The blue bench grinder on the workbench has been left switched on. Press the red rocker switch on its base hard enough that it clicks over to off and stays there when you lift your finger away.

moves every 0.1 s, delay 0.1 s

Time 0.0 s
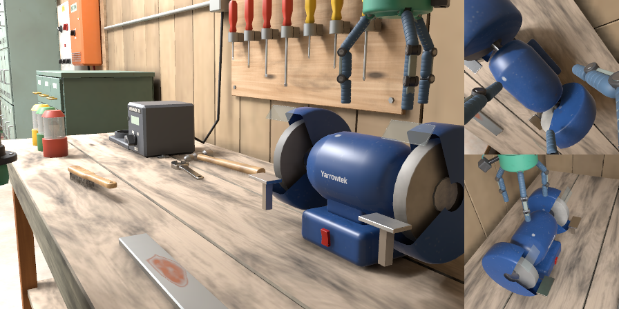C511 R561518436500600500587500549128e455383400

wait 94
R494496501503500501500
R487491501507500503460
R478488499511500504460
R471489497515501505460
R466494493518501505500
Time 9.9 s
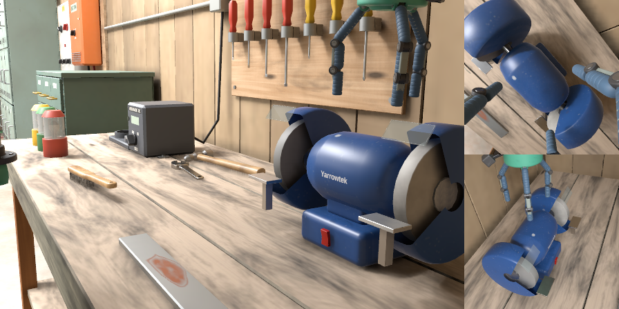C511 R556515437497600509587498549128e451380397

R463499489519501505500
R461510483519502503460
R461519478519503501460
R463528475517504499460
R468535476515504497460
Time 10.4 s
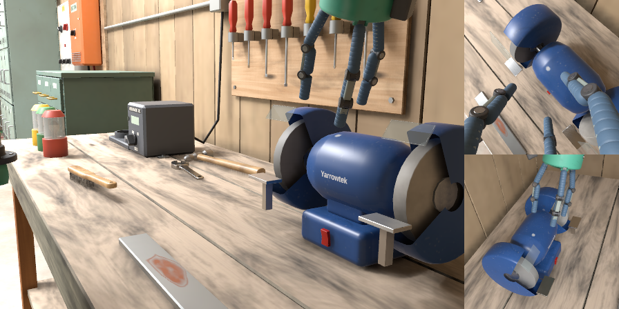C511 R537517429493591542589487544088e441373383

R473540477513505494460
R478543478512507492460
R484546483510508489460
R490546488508509487460
R497543494506510486460
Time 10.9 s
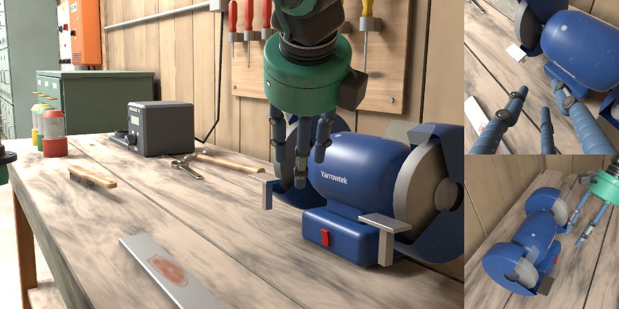C511 R523539418509577563590466529048e441379372

R503538500504510485460
R506529505503509486464
R508521508502508488500
R508513508501506491500
R506507507500504494500
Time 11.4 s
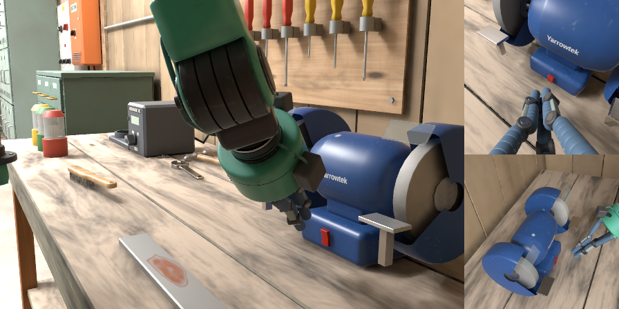C511 R524557417535567565583446512006e444393371

R504502504
R502499502500501499500
hold
hold
R500500500
